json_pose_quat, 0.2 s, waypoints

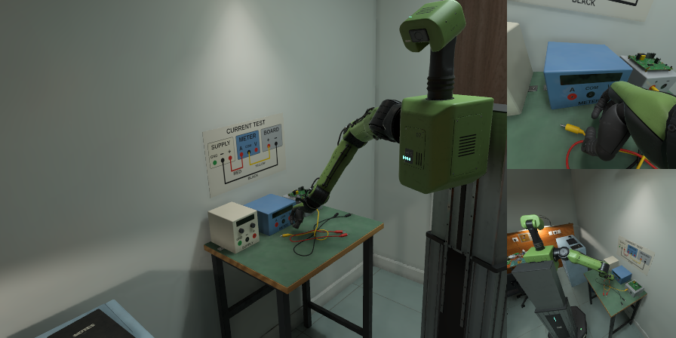R 213 -617 44, 40 -5 -91, -19 -98 -2, 8, tips 17 30 106, 18 63 107, 6 44 75, -10 40 66. Base. Camera 869 796 801, -32 -90 -29, -93 35 -8
{"arm": {"position": [0.213, -0.617, 0.044], "rotation": [0.007, 0.974, -0.094, 0.206], "gripper": 0.008, "thumb": [0.017, 0.030, 0.106], "index": [0.018, 0.063, 0.107], "middle": [0.006, 0.044, 0.075], "ring": [-0.010, 0.040, 0.066]}, "base": [0.000, 0.000, 0.000]}

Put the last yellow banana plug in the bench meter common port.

{"arm": {"position": [0.214, -0.617, 0.039], "rotation": [-0.006, 0.973, -0.091, 0.213], "thumb": [0.017, 0.031, 0.107], "index": [0.018, 0.062, 0.108], "middle": [0.006, 0.044, 0.074]}, "base": [0.000, 0.000, 0.001]}
